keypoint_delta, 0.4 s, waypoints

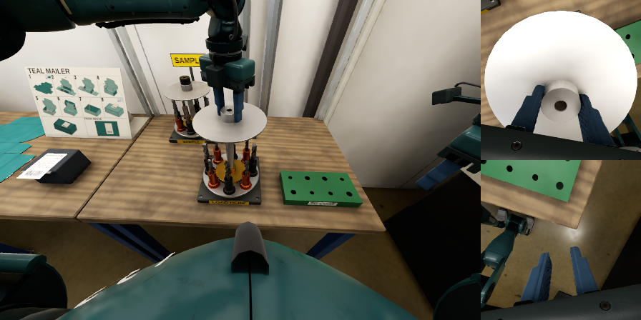R 379 256 193, 0 100 0, 88 -1 47, 26. L -27 209 362, 1 100 1, 81 -1 -59, 43. Base. Camera 484, 0 72 69, 100 0 0

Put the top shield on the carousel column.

R500500499500500500500500499 L496513503489501505505501493 B500500500
